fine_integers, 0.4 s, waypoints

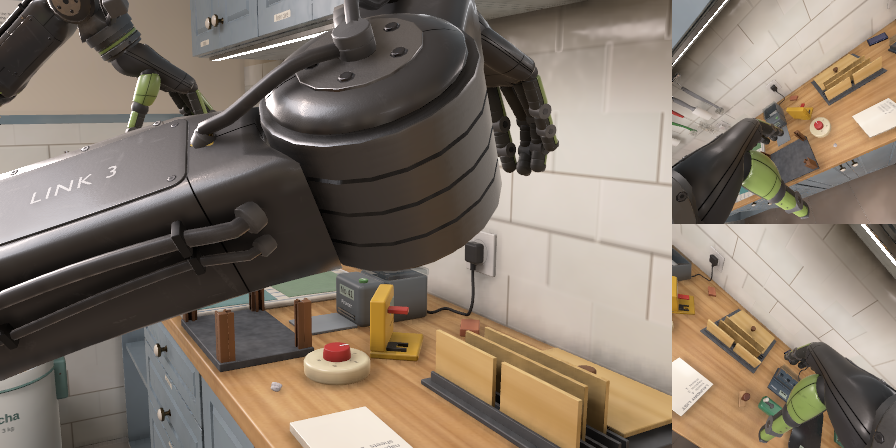R 545 -176 357, 0 0 -100, 100 0 0, 96, tips 15 -12 123, 21 106 124, 4 106 125, -13 107 122, -28 104 102. L 414 271 362, 0 0 -100, -100 0 0, 96, tips 15 12 123, 21 -106 124, 4 -106 125, -13 -107 122, -28 -104 102. Base. Camera 121 -621 406, 52 83 -17, 85 -53 -1
54477,-17594,35725,22216,22210,-27,9600,1493,-1202,12307,2112,10563,12425,394,10632,12533,-1255,10667,12163,-2815,10435,10224,41431,27146,36184,22219,-22188,27,9600,1505,1200,12308,2109,-10565,12424,399,-10618,12530,-1253,-10692,12153,-2813,-10436,10223,0,0,0

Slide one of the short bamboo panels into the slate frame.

54518,-17599,35705,22219,22218,-13,9600,1492,-1200,12307,2112,10562,12425,393,10631,12533,-1256,10666,12164,-2816,10434,10224,41470,27130,36179,22227,-22196,18,9600,1505,1200,12308,2109,-10565,12424,399,-10618,12530,-1253,-10692,12153,-2813,-10436,10223,6281,6720,-607
